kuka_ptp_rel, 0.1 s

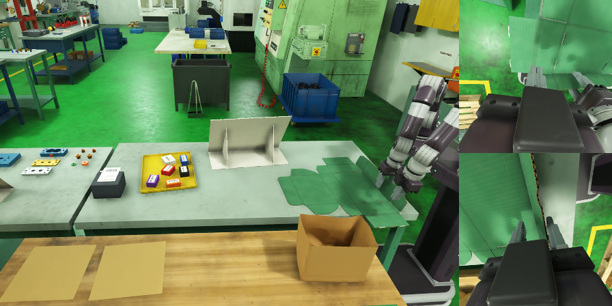R joints -44 23 36 92 -12 34 145, 341 50 896, 4 -13 -99, -100 0 -4, 44. L joints 15 11 29 106 23 35 -34, 405 228 965, 7 -22 -97, -1 -98 22, 0. Torso joints 713. Base. Camera 1157 1140 1695, -7 -87 -49, -100 7 2

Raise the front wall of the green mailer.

R: PTP_REL {A1 -0.67, A2 -2.32, A3 -0.53, A4 1.47, A5 0.47, A6 1.42, A7 0.11}
L: GRIP(5.0)
